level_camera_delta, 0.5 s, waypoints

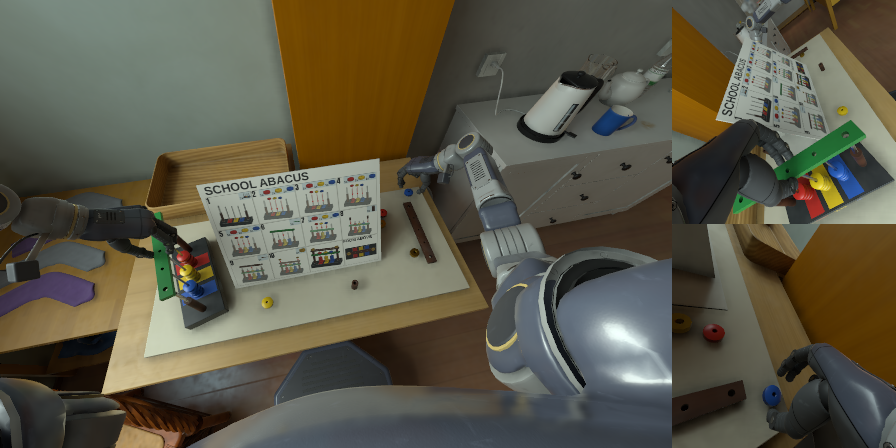R 256 641 558, 0 100 0, -83 0 56, 46, tips 15 16 124, 24 77 125, 6 78 125, -10 40 66, -21 39 59. L -381 480 238, 0 100 0, -88 0 -47, 21, tips 14 -27 125, 23 -62 125, 6 -63 125, -10 -43 56, -22 -41 51. Base. Head -11 57. Camera 689, 0 84 54, 100 0 0

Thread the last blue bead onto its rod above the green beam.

R500500500500500500499t500500500i500500500m500500500r500500500l500500500 L502509501500499500485t503478494i498511496m499510495r500500500l500500500 B500500500 E499500
